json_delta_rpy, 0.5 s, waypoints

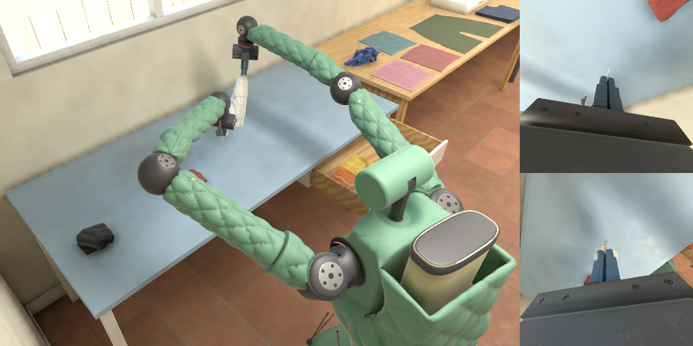R 1054 -64 1139, 7 6 -100, -51 -85 -9, 2. L 862 151 1007, 33 -19 -93, 70 71 10, 2. Base. Camera -439 757 2031, 64 -39 -66, -52 -85 -1

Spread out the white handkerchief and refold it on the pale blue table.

{"right": {"position": {"x": 20.8, "y": -7.9, "z": -56.0}, "rotation": {"roll": 1.9, "pitch": -0.8, "yaw": -7.8}, "grip": 0.05}, "left": {"position": {"x": 10.9, "y": 17.8, "z": 51.2}, "rotation": {"roll": 13.7, "pitch": 10.8, "yaw": -1.4}, "grip": 0.00}}
